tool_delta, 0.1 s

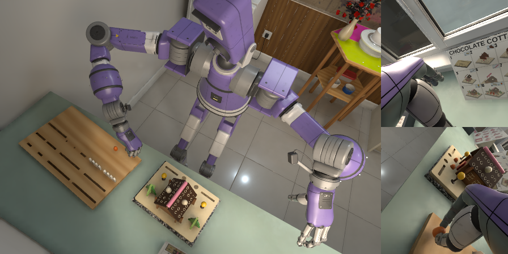R -113 1007 521, -13 98 -17, 81 0 -59, 3, tips 15 34 124, 16 59 125, 7 44 64, -10 41 57. L 385 661 177, 0 100 0, -3 0 100, 96, tips 15 12 123, 21 -106 124, 4 -106 125, -13 -107 122. Base. Camera 1057, 12 82 56, 99 -14 0

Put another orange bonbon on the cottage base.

R501517486500500500498t501514495i502487495m500501498r500502499 L500500500
